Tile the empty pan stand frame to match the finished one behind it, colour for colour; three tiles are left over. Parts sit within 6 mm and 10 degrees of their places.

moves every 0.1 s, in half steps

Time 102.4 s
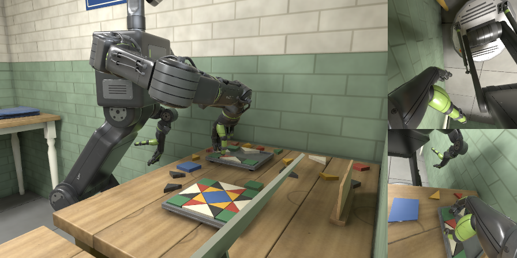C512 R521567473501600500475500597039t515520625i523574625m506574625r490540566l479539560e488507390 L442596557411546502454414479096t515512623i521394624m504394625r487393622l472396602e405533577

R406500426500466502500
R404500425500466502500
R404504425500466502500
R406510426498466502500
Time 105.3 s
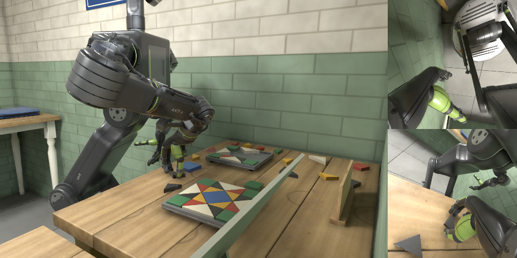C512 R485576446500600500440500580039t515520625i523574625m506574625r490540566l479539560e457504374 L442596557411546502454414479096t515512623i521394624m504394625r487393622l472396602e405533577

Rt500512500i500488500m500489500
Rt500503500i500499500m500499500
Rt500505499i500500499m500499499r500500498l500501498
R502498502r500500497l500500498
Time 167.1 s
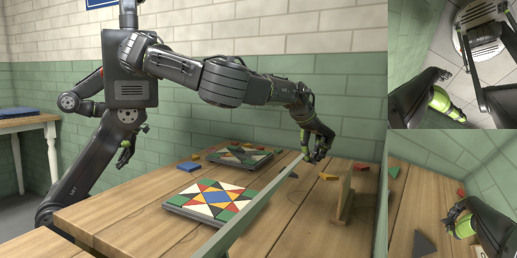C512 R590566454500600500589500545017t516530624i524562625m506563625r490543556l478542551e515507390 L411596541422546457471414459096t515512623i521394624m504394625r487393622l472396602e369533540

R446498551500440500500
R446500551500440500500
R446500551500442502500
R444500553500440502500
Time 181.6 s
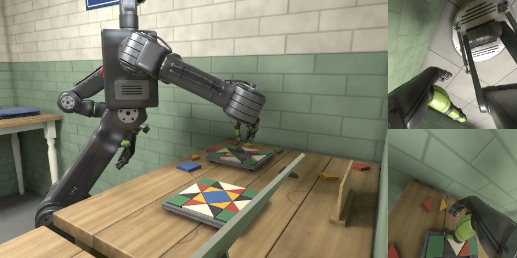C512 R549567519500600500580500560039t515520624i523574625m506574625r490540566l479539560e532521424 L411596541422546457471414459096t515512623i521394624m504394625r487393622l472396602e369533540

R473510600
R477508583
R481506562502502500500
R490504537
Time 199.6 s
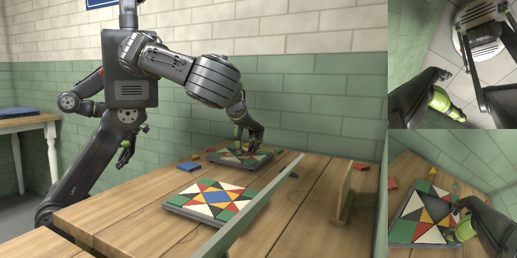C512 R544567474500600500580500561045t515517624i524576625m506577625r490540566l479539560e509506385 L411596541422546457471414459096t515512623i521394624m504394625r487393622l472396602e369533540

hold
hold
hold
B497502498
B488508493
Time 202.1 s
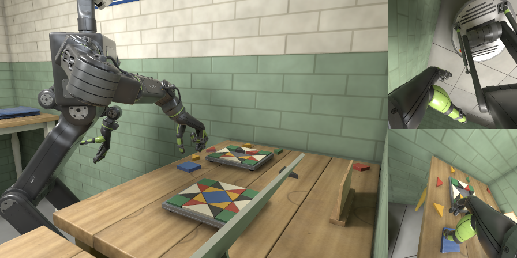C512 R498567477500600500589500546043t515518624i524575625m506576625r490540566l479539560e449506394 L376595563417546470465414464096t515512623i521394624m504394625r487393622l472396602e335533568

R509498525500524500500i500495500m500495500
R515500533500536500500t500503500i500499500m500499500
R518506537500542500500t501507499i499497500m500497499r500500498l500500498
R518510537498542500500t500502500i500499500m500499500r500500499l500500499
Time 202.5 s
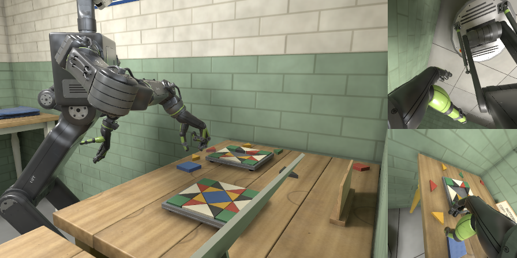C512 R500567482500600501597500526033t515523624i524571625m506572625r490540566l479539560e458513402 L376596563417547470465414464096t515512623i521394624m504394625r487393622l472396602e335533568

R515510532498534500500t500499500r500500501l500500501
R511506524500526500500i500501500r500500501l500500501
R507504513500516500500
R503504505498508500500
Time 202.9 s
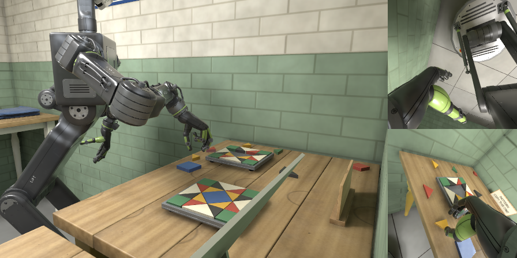C512 R503569488500600501600500502032t515524624i524570625m506571625r490540566l479539560e464520411 L376596563417546470465414464096t515512623i521394624m504394625r487393622l472396602e335533568

hold
R500500502
hold
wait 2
R497510505
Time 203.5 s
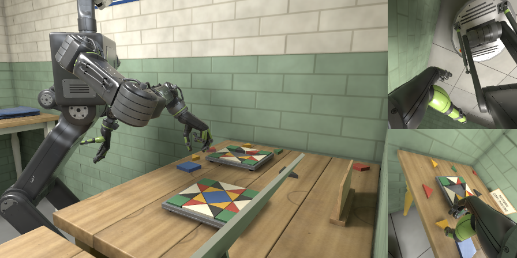C512 R503569488500600500600500500032t515523624i523571625m506571625r490540566l479539560e465520412 L376596563417546470465414464096t515512623i521394624m504394625r487393622l472396602e335533568

R493520508
R495524505500502500500e499508504
R498524502e498506500
R500516500
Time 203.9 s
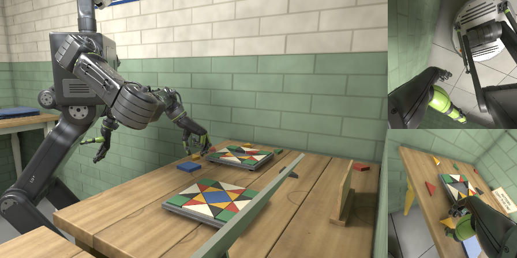C512 R502573489500600500600500500032t515523624i523571625m506571625r490540566l479539560e465522413 L376595563417546470465414464096t515512623i521394624m504394625r487393622l472396602e335533568

R500508500t500505500i500496500m500495500
R502502502
Ri500495500m500495500
Rt500504500i500495500m500495500
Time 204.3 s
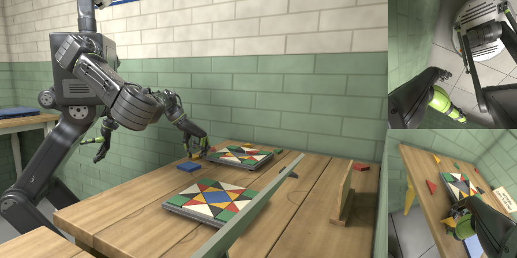C512 R501575489500600500600500500025t515527624i523567625m506567625r490540566l479539560e464523413 L376596563417546470465414464096t515512623i521394624m504394625r487393622l472396602e335533568

Rt500504500i500495500m500495500
Rt500499500i500495500m501500500
Ri500495500m500501500
Rt500504499i500499500m500497499
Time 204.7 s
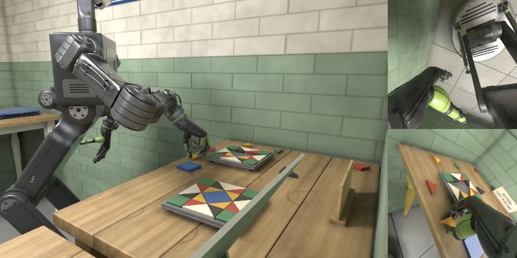C512 R501575489500600500600500500021t515527625i524562626m507565626r490540566l479539560e464523413 L376596563417546470465414464096t515512623i521394624m504394625r487393622l472396602e335533568

Rt501511498i500499499m500495499r500500498l500500498
Rt501510498r500500497l501500497
Ri499498499r500500497
R500492500i499497499m500495498r500500497l501501497
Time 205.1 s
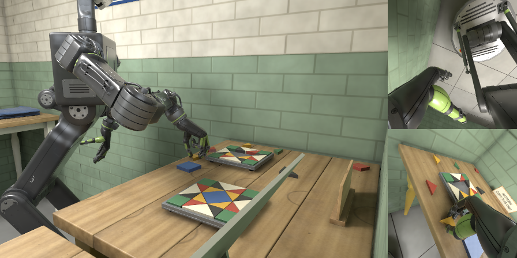C512 R501575489500600500600500500018t515530624i524562625m507564626r490540563l479539557e464523413 L376596563417546470465414464096t515512623i521394624m504394625r487393622l472396602e335533568

R502484500t500508498r500500497
R506474501r500500497l500500498
R509468502500498500500r500500497l500500498
R516466501l500500498
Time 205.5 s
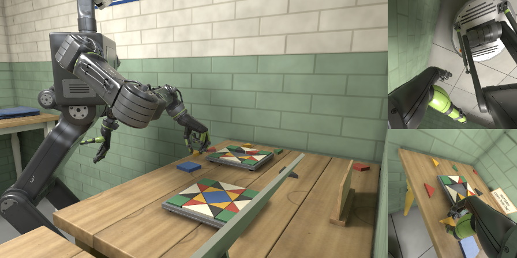C512 R502570489500600500600500500018t515530624i524562625m507564626r490540560l479540554e465521413 L376596563417546470465414464096t515512623i521394624m504394625r487393622l472396602e335533568

R531470499500498500500t500509498m499494498r500501497l500501498
R562482501500494500500i499496499l500501498
R594492500500490500500e518478508
R610498498500488500500t501510497r500501499l500501499e523478513
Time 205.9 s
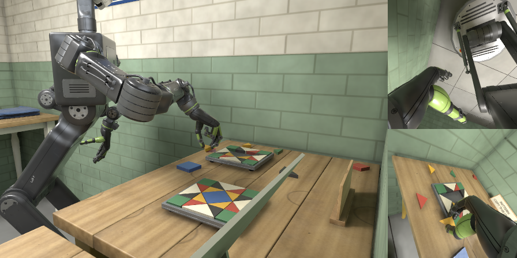C512 R512566489500600500600500504018t515530624i523562625m506564626r490541557l478541552e468517413 L376596563417546470465414464096t515512623i521394624m504394625r487393622l472396602e335533568

R615500500500488500500t501511497l500501499
R615504500500488500500r499501499
R613504500502488500500r499501499
R594504500502490498500
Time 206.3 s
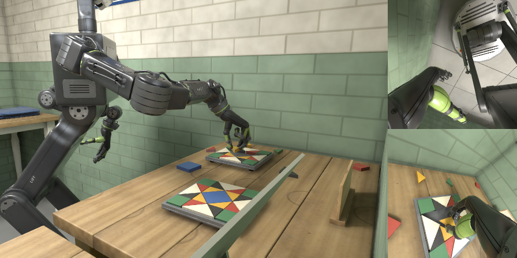C512 R540567488499600500599501514017t516530624i523562625m506564626r490542556l478542551e475515420 L376595563417546470465414464096t515512623i521394624m504394625r487393622l472396602e335533568

R570504501500492498500
R543504501
R520502500500498498500e506494509
R506500501
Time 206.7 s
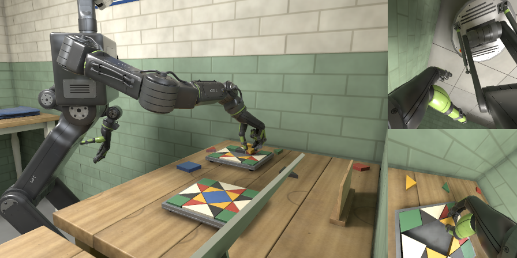C512 R551568488499600500598501517017t516530624i523562625m506564626r490542556l478542551e478514425 L376596563417546470465414464096t515512623i521394624m504394625r487393622l472396602e335533568

hold
Rt499510497m500494497r500501500
hold
hold
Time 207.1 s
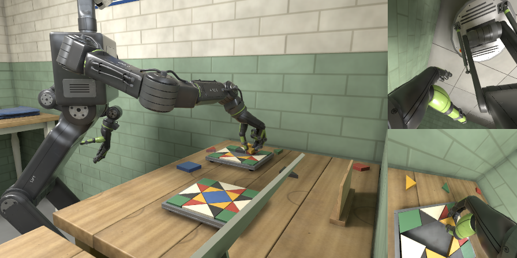C512 R551568488500600500598500518017t515530624i523562625m506564625r490543556l478542551e478514425 L376596563417546470465414464096t515512623i521394624m504394625r487393622l472396602e335533568

hold
hold
R498498498
hold
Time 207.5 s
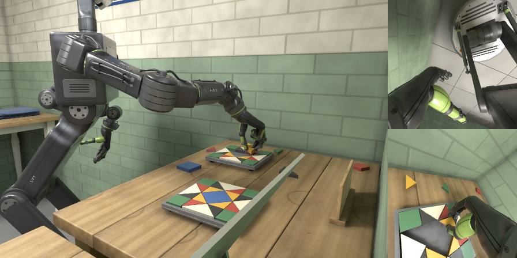C512 R551568488500600500598500518017t515530624i523562625m506564625r490543556l478542551e478514425 L376596563417546470465414464096t515512623i521394624m504394625r487393622l472396602e335533568

hold
hold
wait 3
R502500502500504500500
R502502502500506500500
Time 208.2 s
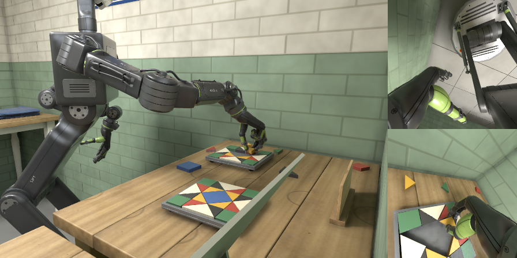C512 R551568488500600500599500516017t515530624i523562625m506564625r490543556l478542551e478514425 L376596563417546470465414464096t515512623i521394624m504394625r487393622l472396602e335533568

R500506502500504500500
R500510500
hold
R500502500
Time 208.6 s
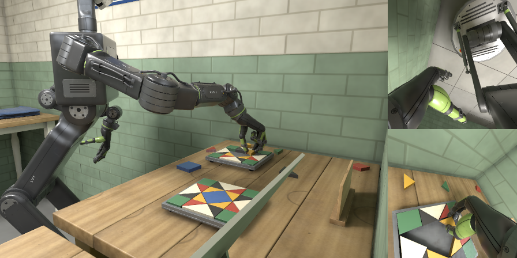C512 R551570488500600500599500515017t515530624i523562625m506564625r490543556l478542551e478515425 L376596563417546470465414464096t515512623i521394624m504394625r487393622l472396602e335533568

R502498502
R505498503
R507498503
R507498503t500508498i500497499m500495499
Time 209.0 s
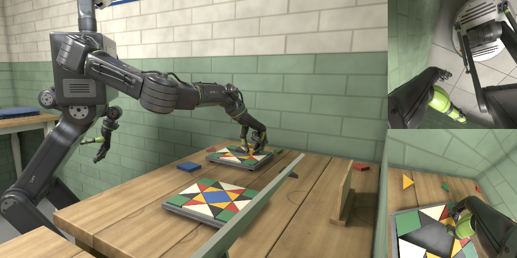C512 R552570488500600500599500515017t515530624i523562625m506564625r490543556l478542551e478515426 L376596563417546470465414464096t515512623i521394624m504394625r487393622l472396602e335533568

R504498501t500503500i500499500m500498500
Rt500499500i500501500m500501500
Rt500497500i500504500m500503500
Rt500495500i500505500m500505500
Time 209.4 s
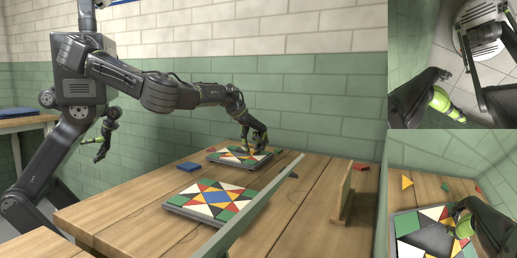C512 R553570488500600500599500515022t515528624i523564625m506566626r490543556l478542551e478515426 L376596563417546470465414464096t515512623i521394624m504394625r487393622l472396602e335533568

Rm500504500
Ri500504500r500500503l500499501
Rr500499504l501498505
Rr500497505l500498504
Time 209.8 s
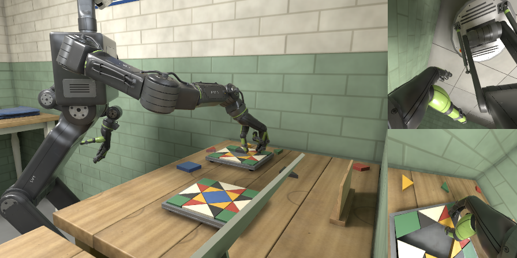C512 R553570488500600500599500515030t514524625i524569625m506569626r490542559l478540554e478515426 L376596563417546470465414464096t515512623i521394624m504394625r487393622l472396602e335533568

Rr500498505l501498504
Rm501500500r500500504l501499504
Rr500501503l501500504
Rr500500502
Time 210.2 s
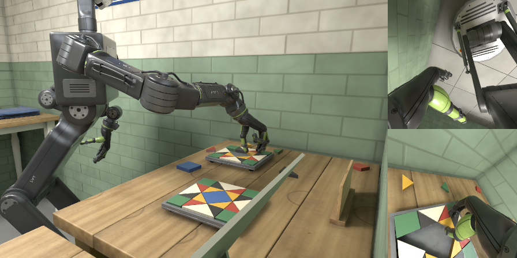C512 R553570488500600500599500515030t514524625i524569625m507569626r490541564l479539558e478515426 L376596563417546470465414464096t515512623i521394624m504394625r487393622l472396602e335533568

hold
Rr500499501l500500501
hold
Rr500500501
R500498502
R500490502
R500484502t501499500i500502500m500502500
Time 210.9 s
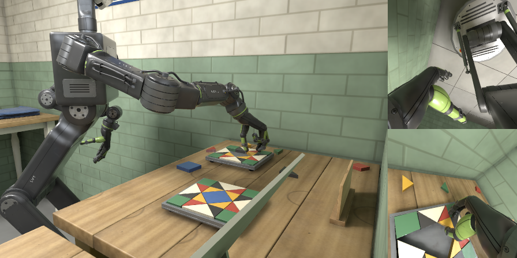C512 R553569488500600500599500515030t514524625i524569625m507569626r490541566l479539560e478515426 L376596563417546470465414464096t515512623i521394624m504394625r487393622l472396602e335533568

R497482503500502500500
R493486504500506500500i500501500
R490492508500508500500
R481496516500512500500
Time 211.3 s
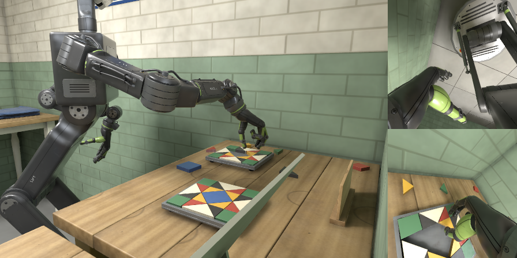C512 R551567490500600500600500510032t515523625i524571625m507571626r490541566l479539560e479514426 L376596563417546470465414464096t515512623i521394624m504394625r487393622l472396602e335533568

R456498532500528500500
R435500549500544500500
R424500557500550500500e517518550
R421500562500552500500
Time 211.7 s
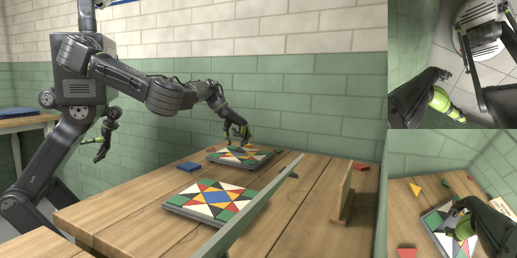C512 R537567500500600501597500478032t515523625i524571625m507571626r490541566l479539560e480518433 L376596563417546470465414464096t515512623i521394624m504394625r487393622l472396602e335533568

R421504560498554500500
R423510558498552500500
R437510549498542500500
R451508537498532502500
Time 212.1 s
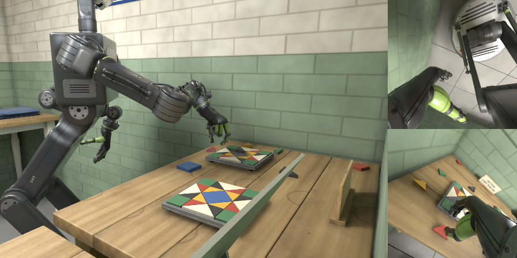C512 R522568512501600500584499445033t515523625i524571625m507571626r490541566l479539560e482525449 L376596563417546470465414464096t515512623i521394624m504394625r487393622l472396602e335533568

R470504523500520502500
R486504511500510502500
hold
R498500500
R500498500500500500500
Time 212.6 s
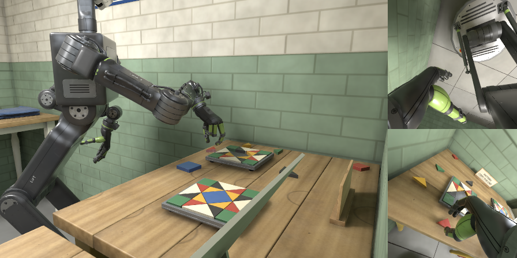C512 R518569514500600500580500439033t515523625i524571625m507571626r490541566l479539560e482527455 L376596563417546470465414464096t515512623i521394624m504394625r487393622l472396602e335533568

hold
hold
R500500500
hold
R500500498
hold
hold
hold
R502500500
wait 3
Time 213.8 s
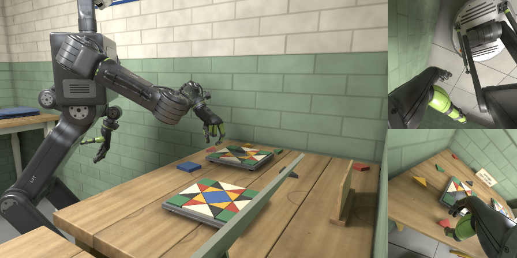C512 R519569514500600500580500439033t515523625i524571625m507571626r490541566l479539560e482527455 L376596563417546470465414464096t515512623i521394624m504394625r487393622l472396602e335533568

R500510500
R500522500
R500526498
R500524498
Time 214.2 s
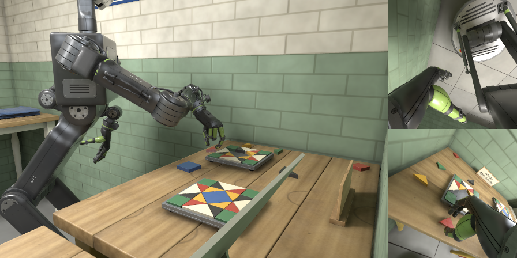C512 R519573514500600500580500439033t515523625i524571625m507571626r490541566l479539560e481529455 L376596563417546470465414464096t515512623i521394624m504394625r487393622l472396602e335533568

R502516500e500500500
R500508500500502500500t500506500i500496500m500494500
R500502500
Rt500506500i500495500m500494500
